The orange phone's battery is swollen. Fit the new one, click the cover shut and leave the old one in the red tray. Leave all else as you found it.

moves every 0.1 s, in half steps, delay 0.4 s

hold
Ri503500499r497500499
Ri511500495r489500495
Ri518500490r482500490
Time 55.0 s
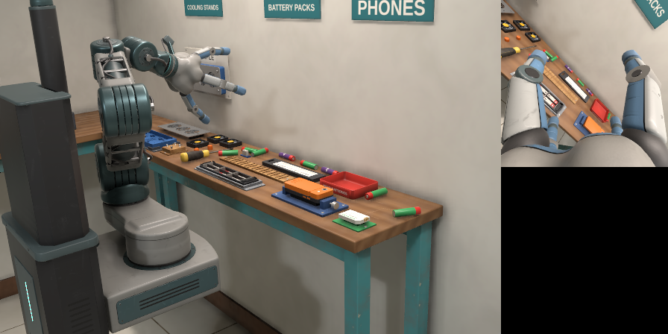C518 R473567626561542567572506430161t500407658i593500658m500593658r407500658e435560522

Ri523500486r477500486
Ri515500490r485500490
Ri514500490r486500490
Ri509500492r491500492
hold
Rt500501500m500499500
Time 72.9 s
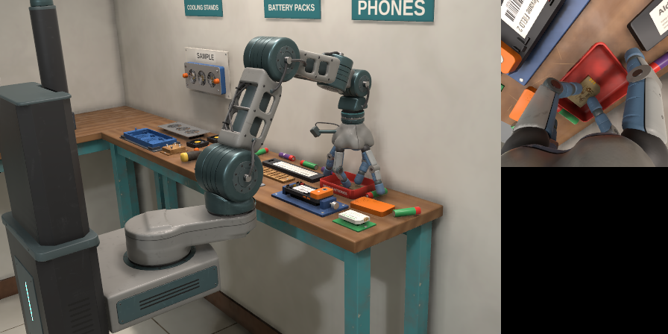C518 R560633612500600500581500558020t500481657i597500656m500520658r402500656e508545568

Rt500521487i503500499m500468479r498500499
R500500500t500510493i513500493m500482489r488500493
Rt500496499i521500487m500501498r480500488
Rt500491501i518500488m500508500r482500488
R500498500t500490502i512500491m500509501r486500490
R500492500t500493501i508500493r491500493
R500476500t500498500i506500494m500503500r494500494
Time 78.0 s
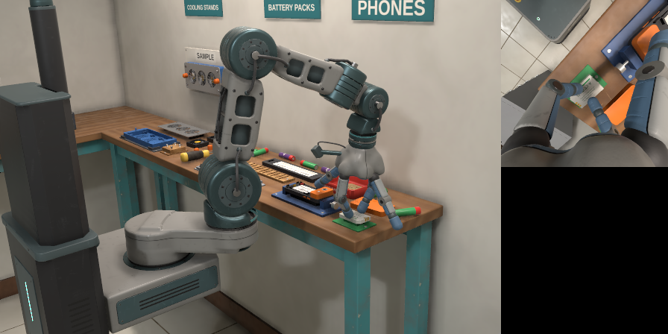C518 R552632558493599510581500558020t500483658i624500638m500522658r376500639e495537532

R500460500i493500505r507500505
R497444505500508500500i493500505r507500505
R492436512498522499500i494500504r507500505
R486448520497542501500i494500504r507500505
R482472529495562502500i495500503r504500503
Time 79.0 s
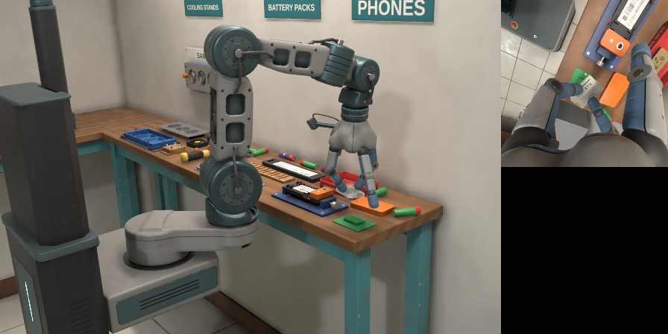C518 R549618563496600509596502526020t500483657i606500652m500522658r394500653e487535533

R474498541493588501500
R476496542493588501500i498500501
R476498542494588499500
R475500543495588497500
R474502541496588494500i498500501
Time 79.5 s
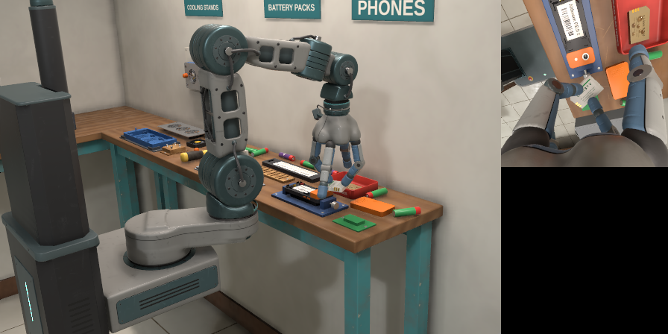C518 R543617574499600504587502451020t500483657i603500654m500522658r391500651e481535540

R474502541499588493500
R474502541499588493500e477502525
R476502542499588493500e483500527
R476502542497588492500e485500533
R476502542497584492500
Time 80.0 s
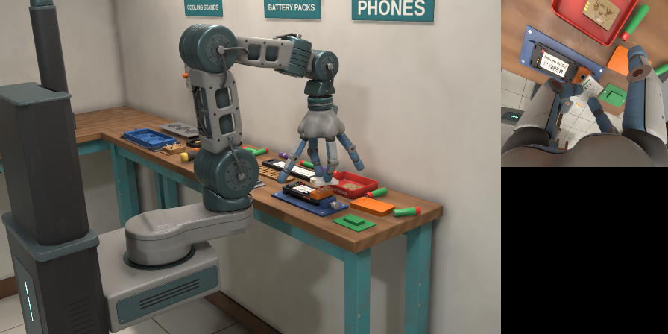C518 R536617584503600499526498403020t500483657i601500655m500522658r391500650e475535549

R477502540499580493500
R480502533499572493500
R483502527498560495500
R488508521500542496500
R492522512499524497500e493498523
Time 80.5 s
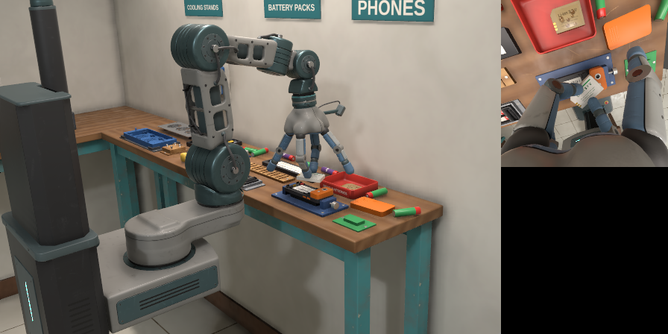C518 R530618595507600494450498413020t500483657i600500655m500522658r391500650e470536557

R496524503500510500500e495498520
R499514502500504500500
R500502500
hold
hold
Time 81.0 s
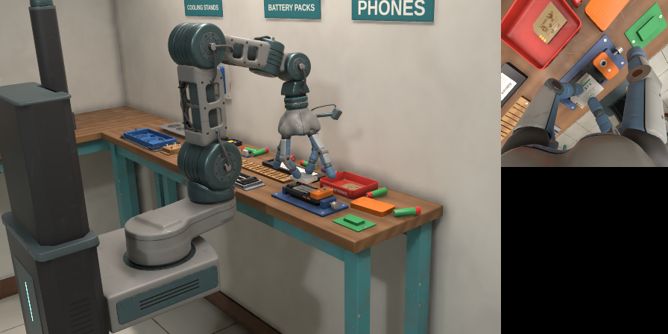C518 R527621600507599490420500441020t500483657i600500655m500522658r391500650e468535564

hold
R502510501499500502500
R503522504
R503524504499502502500e506500520
R502516501e500500520
R500510500e498500513
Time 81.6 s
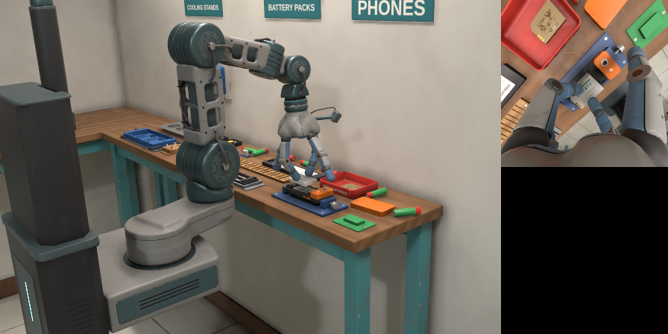C518 R527622601507599490419500441020t500483657i600500655m500522658r391500650e468535566

R501508498e500502504
R500508500e502502501
R499506502
R500508500
R500510500
